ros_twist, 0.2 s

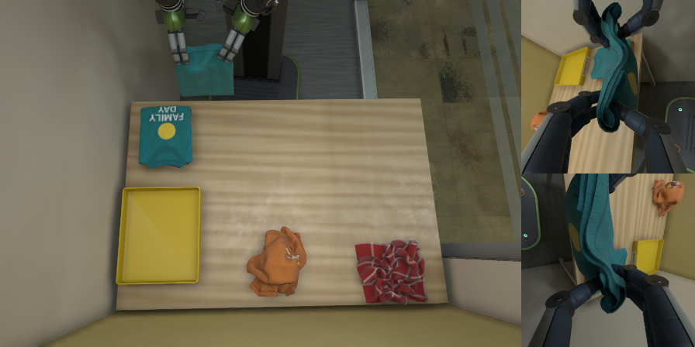R 310 -174 236, 58 12 -81, 79 17 59, 0, tips 0 -7 142, 12 10 145, -12 10 145. L 285 -59 236, 59 -46 -66, -79 -16 -59, 1, tips 0 7 141, 12 -11 146, -12 -12 145. Base. Camera 824 87 1093, -22 -1 -97, -9 100 1

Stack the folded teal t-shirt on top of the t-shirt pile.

right_twist: {linear: {x: -0.002, y: 0.008, z: 0.002}, angular: {x: -0.01, y: -0.01, z: 0.00}}
right_gripper: {position: 0.000}
right_thumb: {thumb_x: 0.000, thumb_y: 0.000, thumb_z: 0.000}
right_index: {index_x: 0.000, index_y: 0.000, index_z: 0.000}
right_middle: {middle_x: 0.000, middle_y: 0.000, middle_z: 0.000}
left_twist: {linear: {x: -0.002, y: 0.008, z: 0.001}, angular: {x: -0.01, y: -0.01, z: 0.00}}
left_gripper: {position: 0.000}
left_thumb: {thumb_x: 0.000, thumb_y: 0.000, thumb_z: 0.000}
left_index: {index_x: 0.000, index_y: 0.000, index_z: 0.000}
left_middle: {middle_x: 0.000, middle_y: 0.000, middle_z: 0.000}
cmd_vel: {linear: {x: 0.145, y: -0.106}, angular: {z: -0.22}}
